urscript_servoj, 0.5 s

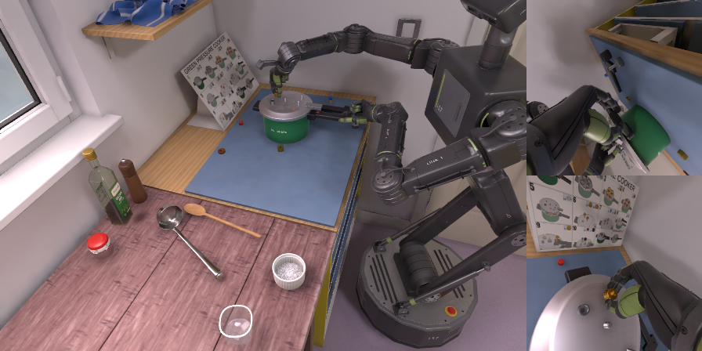R joints 92 42 -87 75 54 -105 102, 591 -376 171, 1 -1 -100, 25 -97 1, 18, tips 14 30 124, 24 63 125, 6 62 125, -10 43 56, -22 42 51. L joints 59 -2 -91 113 5 -63 -31, 354 -235 115, 90 -32 -30, 40 88 27, 23, tips 15 -28 124, 24 -65 125, 6 -67 125, -10 -43 56, -22 -42 51. Torso joints 450. Base. Camera 649 896 877, 2 -74 -67, -100 4 -7
servoj([1.6142, 0.7313, -1.5133, 1.3015, 0.9342, -1.8301, 1.7737]) # right
rq_move(208) # right
set_thumb([0.014, 0.030, 0.124]) # right
set_index([0.024, 0.063, 0.125]) # right
set_middle([0.006, 0.062, 0.125]) # right
set_ring([-0.010, 0.043, 0.056]) # right
set_little([-0.022, 0.042, 0.051]) # right
servoj([1.0225, -0.0263, -1.5800, 1.9736, 0.0895, -1.0927, -0.5370]) # left
rq_move(193) # left
set_thumb([0.015, -0.028, 0.124]) # left
set_index([0.024, -0.065, 0.125]) # left
set_middle([0.006, -0.067, 0.125]) # left
set_ring([-0.010, -0.043, 0.056]) # left
set_little([-0.022, -0.042, 0.051]) # left
set_torso([0.450])
set_base([0.000, 0.000, 0.0000])

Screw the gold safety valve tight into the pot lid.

servoj([1.6096, 0.8147, -1.5032, 1.4115, 0.9254, -1.7075, 1.5837]) # right
rq_move(182) # right
set_thumb([0.014, 0.023, 0.125]) # right
set_index([0.024, 0.068, 0.125]) # right
set_middle([0.006, 0.067, 0.125]) # right
set_little([-0.021, 0.041, 0.051]) # right
servoj([1.0218, -0.0277, -1.5795, 1.9760, 0.0883, -1.0962, -0.5364]) # left
rq_move(232) # left
set_thumb([0.014, -0.038, 0.121]) # left
set_index([0.023, -0.062, 0.124]) # left
set_middle([0.006, -0.059, 0.122]) # left
set_ring([-0.010, -0.044, 0.055]) # left
set_little([-0.021, -0.041, 0.051]) # left
